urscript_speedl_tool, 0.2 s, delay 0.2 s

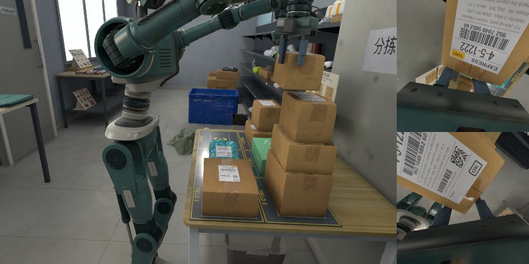R 286 53 823, -4 100 -3, 65 0 -76, 53. L 359 59 990, 37 93 2, -93 37 6, 44. Base. Camera 1307, 1 34 94, 100 -3 0

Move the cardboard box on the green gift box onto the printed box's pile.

speedl(in_tool([0.045, 0.084, 0.038, 0.00, 0.00, -0.05]), a=5) # right
rq_move(144) # right
speedl(in_tool([0.030, -0.057, 0.069, -0.01, -0.03, -0.03]), a=5) # left
rq_move(153) # left
set_base([0.000, 0.000, 0.00])
